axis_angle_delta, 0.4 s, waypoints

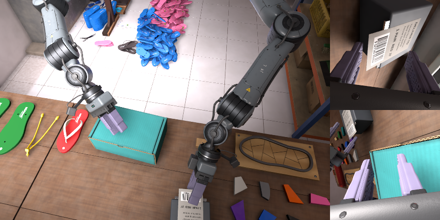R 649 31 162, 34 68 -64, 4 -70 -72, 38. L 748 320 96, 71 -9 -69, 70 18 69, 67. Base. Camera 940 298 804, -53 -19 -83, -33 94 0

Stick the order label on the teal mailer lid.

right position: 0.0 0.0 0.0; gripper: 2.8
left position: 0.0 0.0 0.0; gripper: 2.7
base: 0.0 0.0 0.0
